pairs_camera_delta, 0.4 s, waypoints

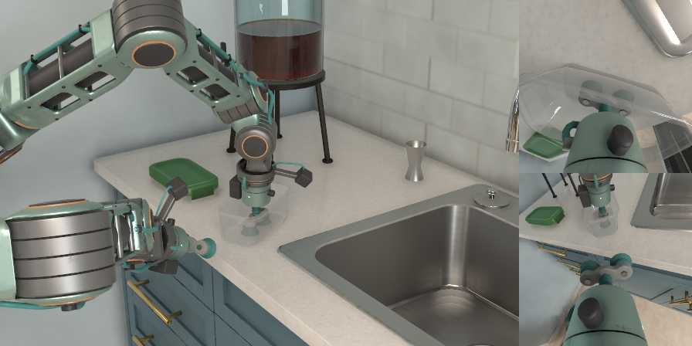R -104 116 1286, 43 14 89, 88 16 -45, 40. L -6 101 1458, 0 86 51, -48 45 -75, 40. Camera 639, -2 -93 -37

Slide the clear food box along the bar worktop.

R: position x=+2 y=-2 z=+3 rotation rx=+0.1 ry=+0.1 rz=+0.0 | L: position x=-1 y=-13 z=-7 rotation rx=+0.0 ry=+0.0 rz=+0.2
